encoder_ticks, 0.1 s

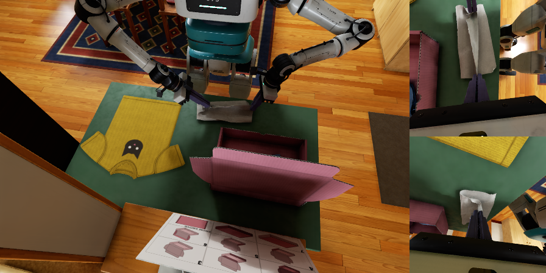R joints 105 27 -139 113 -27 15 99, 350 6 50, -13 66 -74, -98 -19 0, 2. L joints 42 71 -60 133 75 -73 -22, 323 213 42, 5 -28 -96, -98 -19 0, 2. Torso joints 327. Base. Camera 968 180 903, -46 -15 -87, -22 97 -5
3247,2360,464,3329,1742,2218,3174,2,2525,2855,1364,3557,2897,1222,1797,2,327,0,0,2048

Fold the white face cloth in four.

3234,2359,450,3344,1735,2191,3167,0,2504,2859,1352,3567,2870,1240,1808,0,327,0,0,2048
